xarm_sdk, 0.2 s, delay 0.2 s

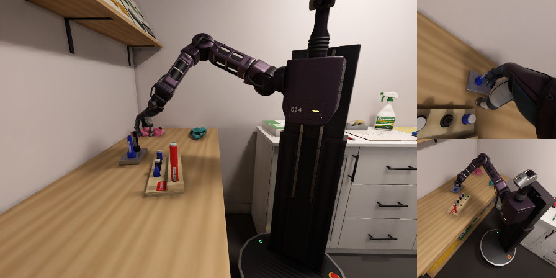R 393 -553 943, 0 -1 -100, 33 -95 1, 33, tips 13 16 105, 20 62 105, 6 62 105, -8 33 56, -18 33 50. Base. Camera 873 139 1146, -77 -58 -27, -60 80 0
arm.set_servo_cartesian([393.2, -553.1, 943.4, 179.7, 0.3, 19.0])
arm.set_gripper_position(351)
arm.move_thumb(12.6, 16.4, 104.7)
arm.move_index(20.2, 62.1, 105.0)
arm.move_middle(5.5, 62.4, 105.1)
arm.move_ring(-8.0, 33.4, 55.6)
arm.move_little(-18.0, 32.9, 49.9)
base.move(0.0, 0.0, 0.0)

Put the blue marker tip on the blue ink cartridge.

arm.set_servo_cartesian([399.3, -535.2, 930.8, 179.8, 0.3, 21.0])
arm.set_gripper_position(353)
arm.move_thumb(12.7, 16.1, 104.7)
arm.move_index(20.1, 61.9, 105.0)
arm.move_middle(5.5, 61.6, 105.0)
arm.move_ring(-8.1, 33.3, 55.6)
arm.move_little(-17.6, 32.7, 49.1)
